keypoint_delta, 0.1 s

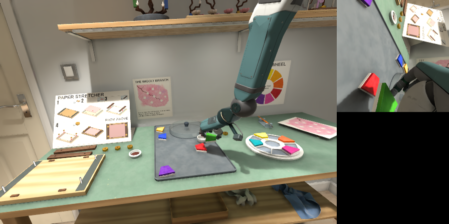R 170 325 614, 22 82 52, -92 0 40, 25, tips 15 18 124, 15 74 125, 7 43 67. Base. Camera 406, -2 31 95, 100 6 0

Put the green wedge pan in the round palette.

R552500521497500494527500489t501505499i501495499m500500500 B500500500
